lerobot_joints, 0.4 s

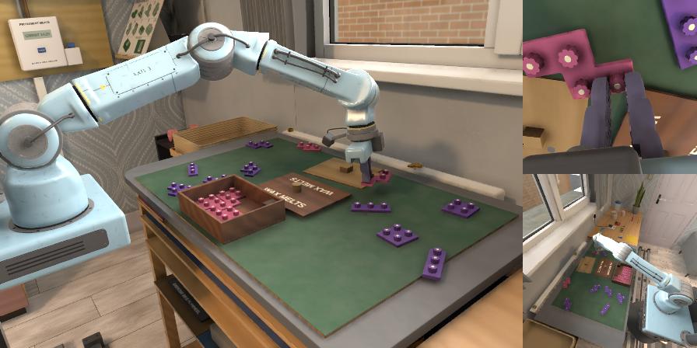R joints 8 69 -41 57 21 69 -2, 693 -300 61, 7 -12 -99, -87 -49 0, 12. Torso joints 509. Base. Camera 17 -918 431, 49 79 -37, 83 -55 -8
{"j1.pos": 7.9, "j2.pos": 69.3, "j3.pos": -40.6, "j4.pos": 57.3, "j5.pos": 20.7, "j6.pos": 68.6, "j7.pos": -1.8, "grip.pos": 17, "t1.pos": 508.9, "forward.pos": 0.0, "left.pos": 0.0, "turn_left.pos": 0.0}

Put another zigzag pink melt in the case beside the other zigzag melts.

{"j1.pos": 5.1, "j2.pos": 55.1, "j3.pos": -34.4, "j4.pos": 83.3, "j5.pos": 23.0, "j6.pos": 52.1, "j7.pos": -19.8, "grip.pos": 13, "t1.pos": 508.9, "forward.pos": 0.0, "left.pos": -0.2, "turn_left.pos": 0.0}
